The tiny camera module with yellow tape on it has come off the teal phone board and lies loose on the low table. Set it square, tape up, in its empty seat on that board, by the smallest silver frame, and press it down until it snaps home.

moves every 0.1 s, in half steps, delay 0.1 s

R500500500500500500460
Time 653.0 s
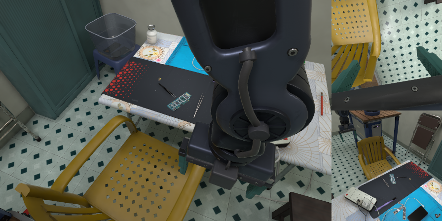C551 R520596284500600500592500462110e461427293

R499500511500500500460
R494500528500500500460
R488500557
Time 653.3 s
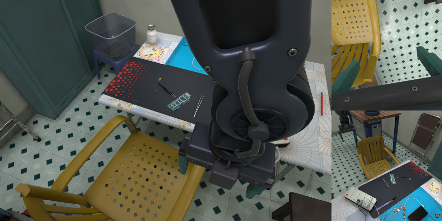C551 R520596285500600500592500462099e460427294

R485500585500500500460
R479500611500502500460
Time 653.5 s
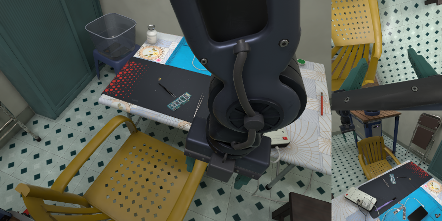C551 R519596289500600500592500462059e458427298

R477502633
R472506646e448520590
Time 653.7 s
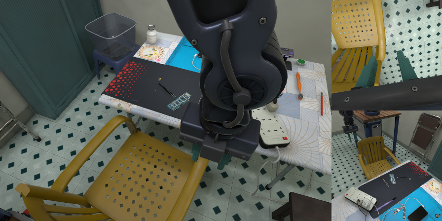C551 R517596299500600500592500461030e455428304

R471508652e444526593
R470510654e445530591
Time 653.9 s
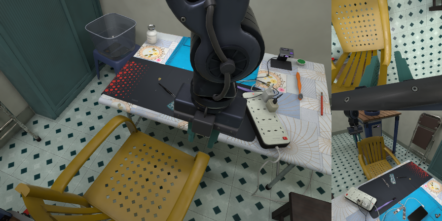C551 R515596311500600500592500461030e450430312

R471512652e446532585
R471516652e449536584
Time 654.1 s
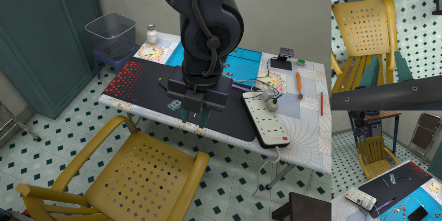C551 R512597325500600500592500461030e445433320

R471518652
R471522652500502500500
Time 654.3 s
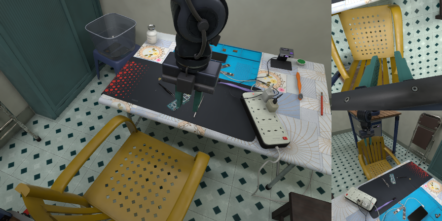C551 R510598337500600500592500461030e441436327

R472524651
R472528651
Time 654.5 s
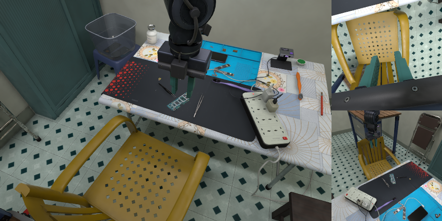C551 R507600350500600500592500460030e437440333

R473532649e456560574
R473538649e459568573
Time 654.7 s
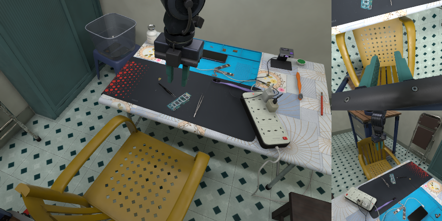C551 R505603363500600499592500460030e433445340

R472544646e462574572
R473548644503502499500e466580568
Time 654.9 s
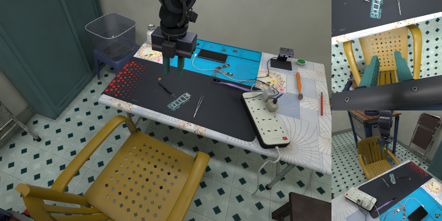C551 R503606376500600499592500460030e430452346

R471554643
R473562640
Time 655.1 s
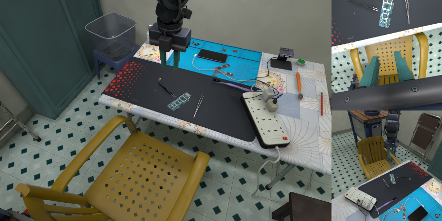C551 R501609385500600499592500460030e428455349

R473572635
R476582630500500500500
